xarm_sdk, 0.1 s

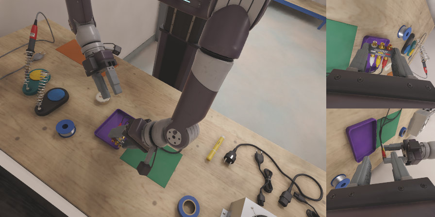R 456 20 121, 34 74 -58, -25 67 70, 44. L 548 126 71, 13 -68 -72, 17 -70 69, 50. Camera 749 288 588, -58 -17 -79, -50 85 18
right.set_servo_cartesian([455.9, 19.8, 121.4, 129.5, 24.3, 173.9])
right.set_gripper_position(398)
left.set_servo_cartesian([548.4, 126.1, 71.2, 136.3, 1.3, 12.6])
left.set_gripper_position(449)

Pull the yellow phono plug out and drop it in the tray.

right.set_servo_cartesian([463.5, 33.5, 96.7, 129.6, 24.3, 173.8])
left.set_servo_cartesian([536.1, 106.5, 62.4, 134.9, 8.1, 21.7])
left.set_gripper_position(362)
